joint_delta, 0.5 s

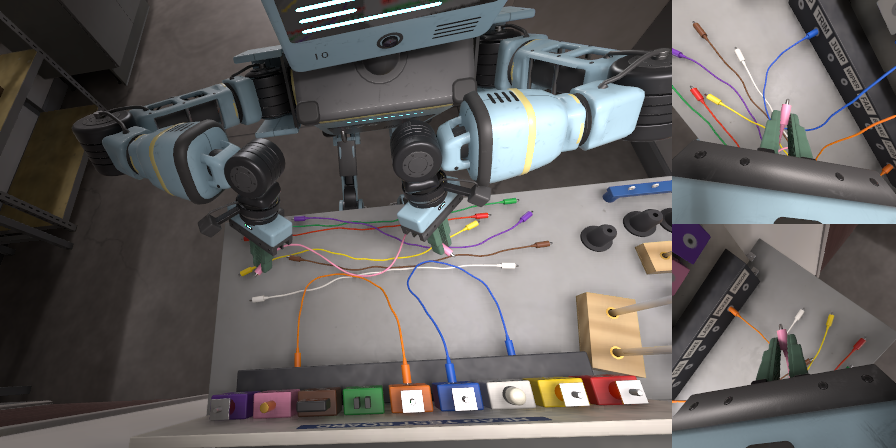R joints 158 52 -98 125 -92 99 -70, 484 -261 159, 42 -24 -87, -63 -77 -9, 12. L joints 156 19 -97 113 -85 98 -44, 475 77 143, 40 25 -88, 69 -71 11, 12. Torso joints 275. Base. Camera 676 -50 734, -41 -10 -91, 5 99 -14

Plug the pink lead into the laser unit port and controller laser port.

R448503547413470404251488 L456385524345422401301488 B500500500
